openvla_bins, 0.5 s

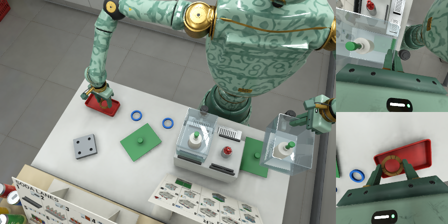R -321 -47 1184, -5 55 83, -88 -42 23, 56. L 438 35 813, -33 28 90, 33 -86 39, 3. Base. Camera 1869, -3 -43 -90

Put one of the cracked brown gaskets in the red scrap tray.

135 139 156 129 127 128 107 128 128 128 128 128 128 0 128 128 128
